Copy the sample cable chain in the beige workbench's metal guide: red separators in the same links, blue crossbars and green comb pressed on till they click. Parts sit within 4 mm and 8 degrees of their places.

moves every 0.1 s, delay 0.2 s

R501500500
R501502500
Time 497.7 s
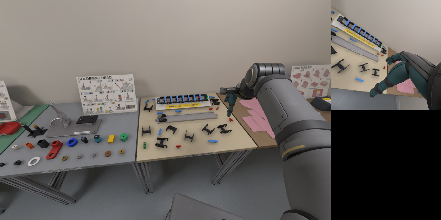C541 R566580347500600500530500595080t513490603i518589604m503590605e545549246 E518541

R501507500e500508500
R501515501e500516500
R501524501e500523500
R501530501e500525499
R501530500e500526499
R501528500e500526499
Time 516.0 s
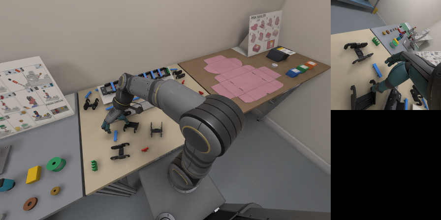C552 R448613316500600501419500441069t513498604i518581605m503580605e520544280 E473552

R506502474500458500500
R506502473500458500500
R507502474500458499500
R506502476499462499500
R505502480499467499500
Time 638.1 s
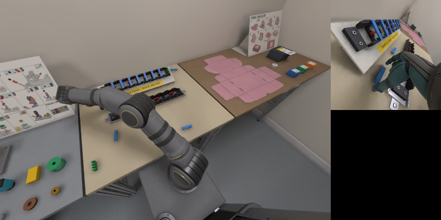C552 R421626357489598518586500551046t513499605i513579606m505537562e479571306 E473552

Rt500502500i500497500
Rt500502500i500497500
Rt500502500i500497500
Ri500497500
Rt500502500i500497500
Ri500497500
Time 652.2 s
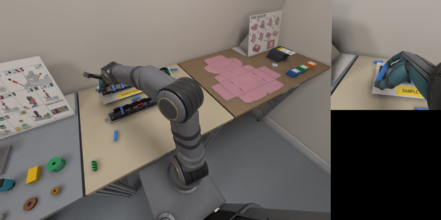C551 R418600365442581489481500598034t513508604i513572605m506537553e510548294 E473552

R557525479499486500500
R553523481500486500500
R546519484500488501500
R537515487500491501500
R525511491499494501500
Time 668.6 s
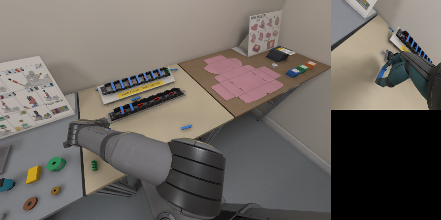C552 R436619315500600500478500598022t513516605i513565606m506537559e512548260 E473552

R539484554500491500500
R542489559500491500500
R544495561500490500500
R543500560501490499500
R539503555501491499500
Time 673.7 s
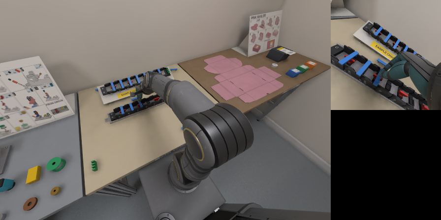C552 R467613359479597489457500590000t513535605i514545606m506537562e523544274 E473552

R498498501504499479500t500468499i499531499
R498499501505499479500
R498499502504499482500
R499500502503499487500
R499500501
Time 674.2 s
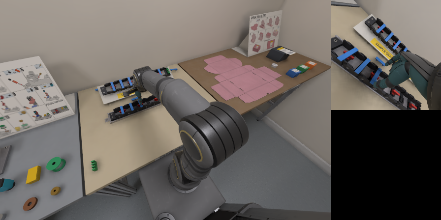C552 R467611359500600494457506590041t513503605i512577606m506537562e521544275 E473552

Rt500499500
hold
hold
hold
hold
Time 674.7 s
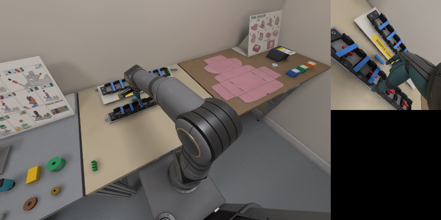C552 R467611359512599496457508590047t513498604i512580605m506537562e520544277 E473552

hold
R500501501
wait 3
R501503500504499502500
R501507499507498503500
R501510499507498503500
R500512500
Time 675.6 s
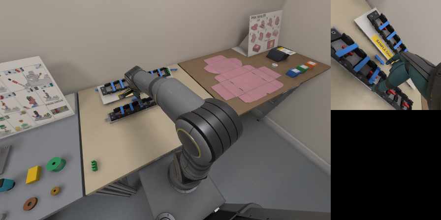C552 R464614359511599499456506590047t513498604i512580605m506537562e518546277 E473552

R500516501
R500518501t500504500i501497500
R500515501t500506500i501495500
R501511500t500506500i500495500
R501506500t500506500i500494500
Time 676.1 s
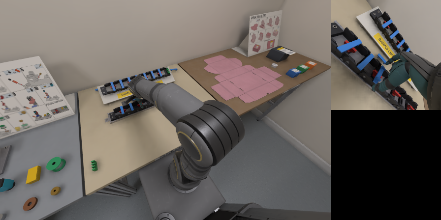C552 R467618359508600504455501589045t513500604i513578605m506537562e520544276 E473552

Rt500505500i500494500
R500501501t500505500i500495500
Rt500501500i500498500
Rt500505500i500494500m500500499
Rt500509500i500490500m500500497
Rt501511500i501488500
Rm500500497
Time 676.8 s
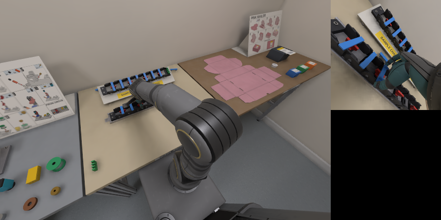C552 R467620359508600504455500589035t513506604i513571605m506537562e520544277 E473552

Rt501512499i501488499m500500497
hold
R500495501m500500497
R500490500
R500487500
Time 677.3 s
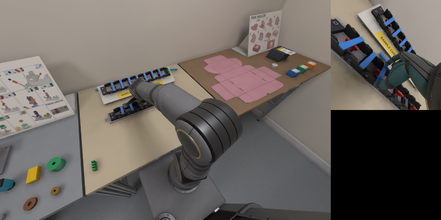C552 R467620359508600504455500589034t513507604i513570605m506537557e520544277 E473552

R501488500m500500498
R500491501498499505500
R500493501496499509500
R500495501496499508500m500501498
hold
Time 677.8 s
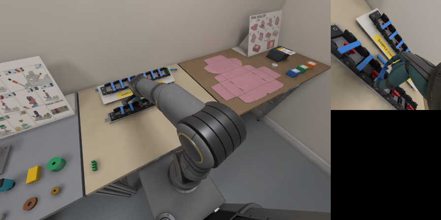C552 R466616359506600503455500589034t513507604i513570605m506537554e521544275 E473552

hold
hold
R500500500
R500500500499500501500
R501500501496500507500
R502500502493500514500
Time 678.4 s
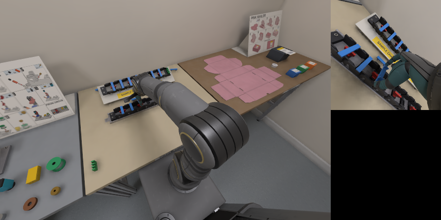C552 R466615359500600500454500589035t513507604i513570605m506538552e521544274 E473552

R504501503491500518500
R504501503491500519500
R503503502494501514500
R501506502
R500508501
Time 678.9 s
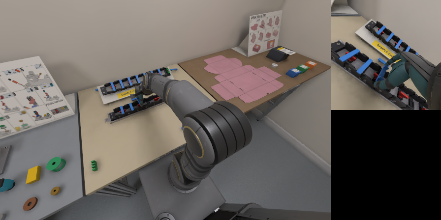C552 R467615359480597489454500589035t513507604i513570605m506538552e523544276 E473552

R500508501
R500507500
R500506501
R500505501
R501504501
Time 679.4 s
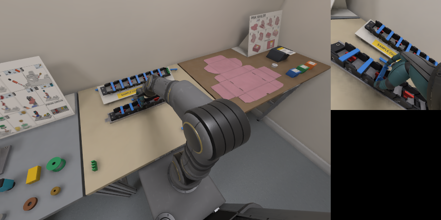C552 R466618359475596488455499589035t513507604i513570605m506538552e523544277 E473552

R501503500
hold
hold
hold
R500497501
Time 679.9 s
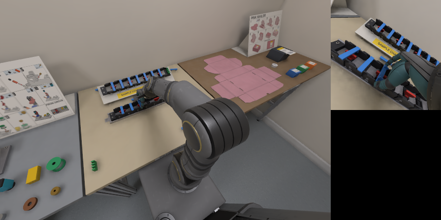C552 R467620359476596488455500589035t513507604i513570605m506538552e523544278 E473552

R500494501
R500491501
R500490500
R500490500
R500491501
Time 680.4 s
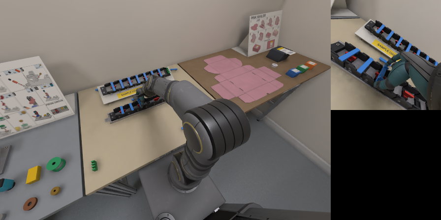C552 R467618359476596488455500589035t513507604i513570605m506538552e523544277 E473552

R500494501
hold
hold
hold
R501503500499499501500
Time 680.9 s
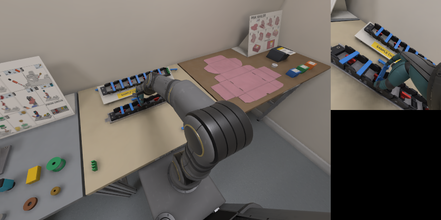C552 R466615359476596488455499589035t513507604i513570605m506538552e523544276 E473552

R502506500498499503500
R502508500
R501508500
R500507501
R500506501
R500505501
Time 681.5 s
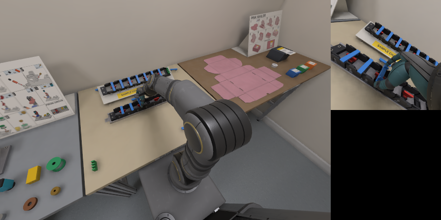C552 R467617359473595486454500589035t513507604i513570605m506538552e523544277 E473552

R500504500
hold
hold
hold
Rt500509500i501491500
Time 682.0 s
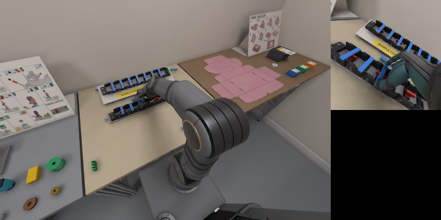C552 R467619359473595486454500589035t513507604i513570605m506538552e523544278 E473552

Rt500503500i500497500
Rt500499500i500501500
Rt500499500i500501500
Rt500498500i500502500
Rt500498500i500502500
Rt500495500i500505500m500500502
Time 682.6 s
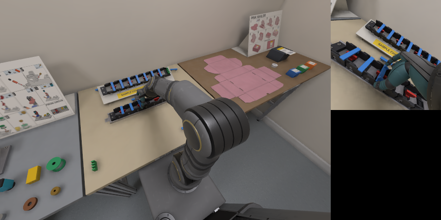C552 R467619359473595486454500589037t513505604i513572605m506538552e523544278 E473552

Rt500496500m500499505
hold
Rm500500505
R501499501m500500505
R501493501m500500505
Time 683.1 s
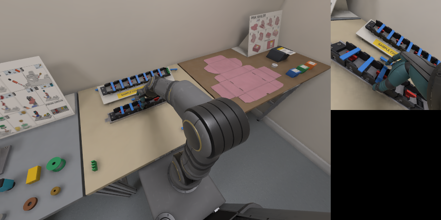C552 R467619359473595486454500589044t513501604i513577605m506537557e523544278 E473552

R500488502t500501500
R494487510502500497500
R489491519505500495500
R487497524507500493500
R489501522507500492500
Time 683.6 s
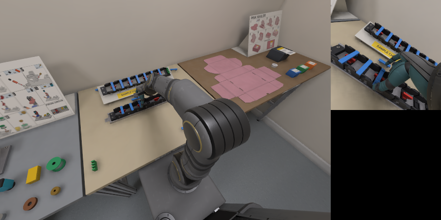C552 R466616361475596487454499589044t513501604i513577605m506537562e523544278 E473552

R493504514
R497506506
R499509502
R500513501
R500513501
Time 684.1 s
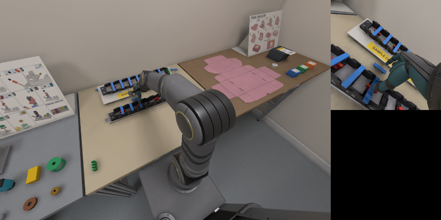C552 R460619367483598494453497588043t513501604i513577605m506537562e518546284 E473552

R500515500
R500515499
R499515499501500500500t498502501
Rt497502501
Rt496503501
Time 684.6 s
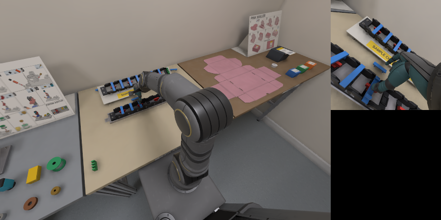C552 R461618368483598494454498589045t515500604i513577605m506537562e518545286 E473552

hold
R498514498t495503501
R498509498t494504501
R498504498
R498501498t493504501
R498498499t493501500i500503500
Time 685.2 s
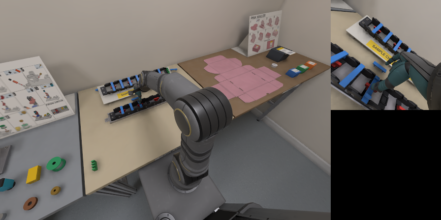C552 R461618368484598493454499589044t515500605i513577605m506537562e518545286 E473552

R498493500502505501500t494500500
R498488502502512500500t496499499
R497488503501521498500t501497500
R496492504501528497500t504497500
R495496506500535496500t504498500
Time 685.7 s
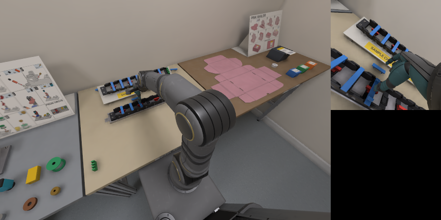C552 R459617368484599496461498592045t508501605i513580605m506537562e517546283 E473552

R495497507500539496500
R495497509501541495500
R495497509501541495500
R495499509500541495500
R495501508498541496500
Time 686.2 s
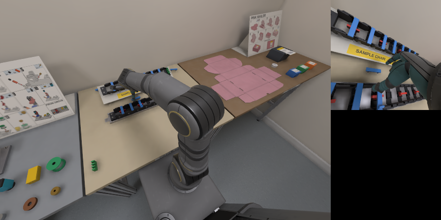C552 R460614370490599502513499599047t512499605i513580605m506537562e516545287 E473552

R495504508497542496500
R495506507497541497500
R495507506497537497500
R496507505497532497500
R497506505497525498500
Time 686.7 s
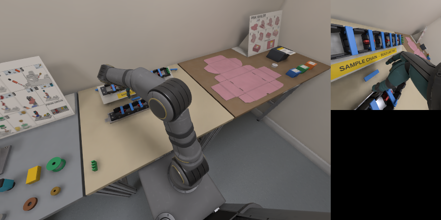C552 R455616374497600503568500573047t512499605i513580605m506537562e502553301 E473552

R498505504498519499500
hold
R500501501499505500500
hold
hold
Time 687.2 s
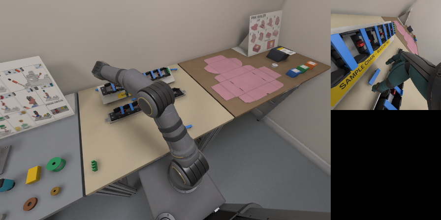C552 R454618375500600500587500549047t512499605i513580605m506537562e493562310 E473552

hold
R501508500
R501517501
R501522501
R501521501501500500500t500502500i500498500
R500516500t500504500i500495500
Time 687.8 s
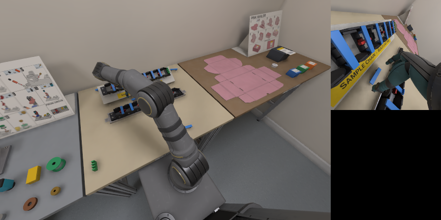C552 R454621375500600499588500548047t512499605i513580605m506537562e492563311 E473552

R500511500
R500506500t500503500i500496500
R501503500t500503500i500496500
Rt500503500i500496500
Rt500503500i500496500
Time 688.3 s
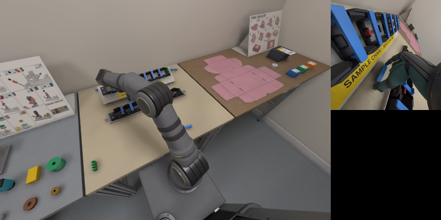C552 R454628375500600500588500548041t512503605i513575605m506537562e492564311 E473552

R501500501t500503500i500495500
Rt500499500i500499500
Rt500502500i500497500
Rt501507500i501493500m500500498
Rt501511500i501490500m500500497
R500499500
R500494500t500512499i500489499m500500497
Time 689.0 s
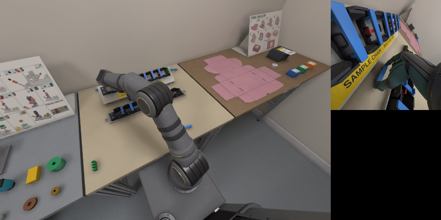C552 R454628375500600500588500548036t513505605i513570606m506537561e492564311 E473552

R501489500m500500497
R501487500
R501487500500499500500t501511500m500500497
R503485499500494500500
R506482498500488500500
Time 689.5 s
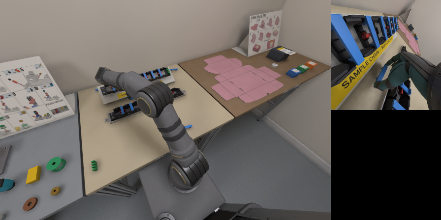C552 R454625375500600500588500548035t512506604i513570605m506537557e492563311 E473552

R511480496500479500500m500500498
R514480494500472500500
R516482492500466500500
R518484491500462500500t500511499m500501499
R519489491500460500500
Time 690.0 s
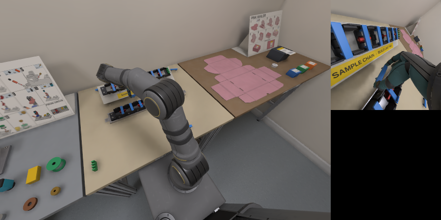C552 R458617373500600500572500570035t513506605i513570605m506537554e499556305 E473552

R519494491500460500500
R519498491500460500500
R519500492500460500500
R519501492500459500500
R519502492500460500500
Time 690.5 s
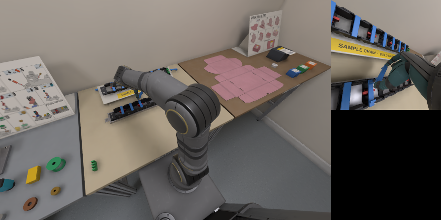C552 R468612369500600500520500598035t512506604i512570605m506538553e515546288 E473552

R517503493500463500500
R515503494500468500500
R512504496501475500500
R509505497501481500500
R506505498500488500500
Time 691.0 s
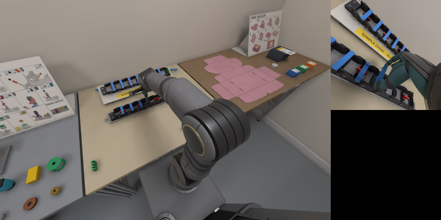C552 R475614366500600500466500594035t512506604i512570605m506538553e523544277 E473552

hold
hold
R500500501
hold
hold
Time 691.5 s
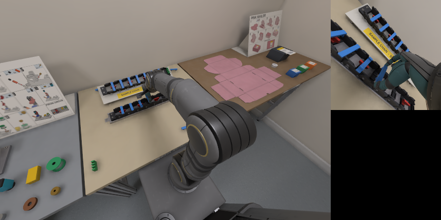C552 R477615365500600500453500588035t512506604i513570605m506538553e524544276 E473552

R500503500
R500507500500501499500
R500509500
R500508501
R500507501
R500506501
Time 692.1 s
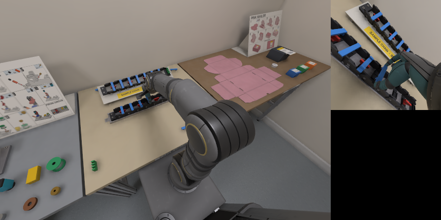C552 R477617365500600500454500589035t512506604i513570605m506538553e524544277 E473552

R501506501
R501505501
hold
R500501500
hold
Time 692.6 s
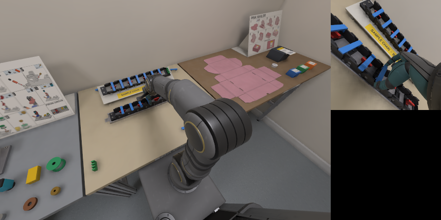C552 R477620365501600500454500589035t512506604i513570605m506538553e524544278 E473552

hold
hold
Rt500506500i501495500
Rt500499500i500499500
R500499501i500501500
Rt500498500i500501500
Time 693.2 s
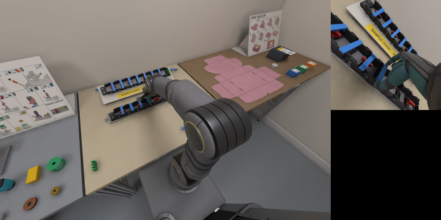C552 R477620365500600500454500589036t512506604i513570605m506538553e524544278 E473552

Rt500498500i500502500
Rt500497500i500503500
Rt500496500i500506500m500499503
Rt500498500m500500505
hold
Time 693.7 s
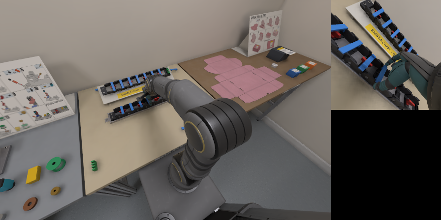C552 R477620365500600500454500589041t512502604i513573606m506538553e524544278 E473552

Rm500500505
R500496501m500499504
R500489500m499499504
R498486506
R493488515501500501500m500500501
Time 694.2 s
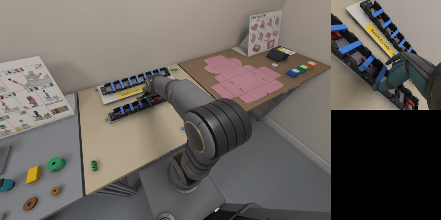C552 R477619365500600500454500589044t512501604i513577606m506537561e524544277 E473552

R490494522502500501500
R489499522502500502500
R492503517502499502500
R496505510
R499509504501500500500
